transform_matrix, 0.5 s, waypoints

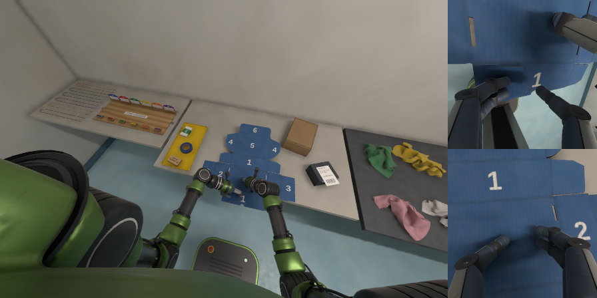R 520 -50 823, 54 -8 -84, 0 -100 10, 42, tips 0 -30 146, 12 30 146, -12 30 147. L 404 43 831, 7 -43 -90, 0 -90 43, 42, tips 0 31 146, 12 -28 145, -12 -29 146. Base. Head 15 55. Camera 97 19 1699, 56 15 -82, 26 -97 0
right matrix: 0.842 0.001 0.540 0.520 0.053 -0.995 -0.080 -0.050 0.537 0.096 -0.838 0.823; gripper: 0.042; thumb: 0.000 -0.030 0.146; index: 0.012 0.030 0.146; middle: -0.012 0.030 0.147
left matrix: 0.997 -0.002 0.073 0.404 0.029 -0.902 -0.431 0.043 0.067 0.432 -0.899 0.831; gripper: 0.042; thumb: 0.000 0.031 0.146; index: 0.012 -0.028 0.145; middle: -0.012 -0.029 0.146
base: 0.000 0.000 0.000
head: 0.261 0.959

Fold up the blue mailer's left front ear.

right matrix: 0.848 -0.002 0.530 0.520 0.054 -0.994 -0.090 -0.051 0.527 0.105 -0.843 0.813; gripper: 0.048; thumb: 0.000 -0.037 0.147; middle: -0.012 0.026 0.147
left matrix: 0.990 0.000 0.142 0.411 0.069 -0.875 -0.479 0.087 0.124 0.484 -0.866 0.901; gripper: 0.043; index: 0.012 -0.030 0.146; middle: -0.012 -0.029 0.147
head: 0.264 0.960
